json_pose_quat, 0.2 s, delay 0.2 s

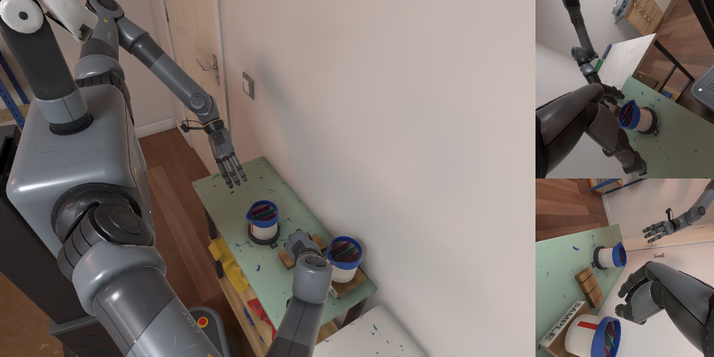R 480 -126 193, 60 23 -76, -31 95 5, 12, tips 17 32 123, 25 61 124, 6 61 125, -13 40 67. L 356 227 210, 31 -9 -95, 5 100 -8, 96, tips 17 19 119, 30 -112 120, 6 -113 121, -19 -113 118. Camera 209 -550 951, 24 67 -70, 95 -32 1
{"right": {"position": [0.480, -0.126, 0.193], "rotation": [0.335, -0.138, 0.929, 0.075], "gripper": 0.012, "thumb": [0.017, 0.032, 0.123], "index": [0.025, 0.061, 0.124], "middle": [0.006, 0.061, 0.125], "ring": [-0.013, 0.040, 0.067]}, "left": {"position": [0.356, 0.227, 0.210], "rotation": [0.156, 0.016, 0.987, -0.043], "gripper": 0.096, "thumb": [0.017, 0.019, 0.119], "index": [0.030, -0.112, 0.120], "middle": [0.006, -0.113, 0.121], "ring": [-0.019, -0.113, 0.118]}}

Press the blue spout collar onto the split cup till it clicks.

{"done": true}
